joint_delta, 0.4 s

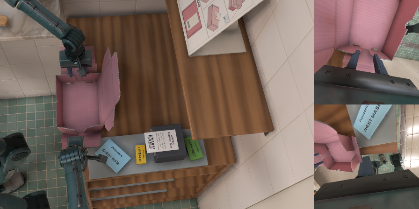R joints 96 50 -119 126 70 -47 102, 377 -119 863, 18 34 -92, -29 -88 -38, 0. L joints 93 37 -115 92 96 -65 -56, 481 178 841, -3 -6 -100, -95 32 1, 41. Torso joints 384. Base. Camera 316 -525 2156, 27 32 -91, 90 -43 11

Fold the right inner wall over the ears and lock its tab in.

R509478517495520487510500 L486495498490493510497474 B500500500
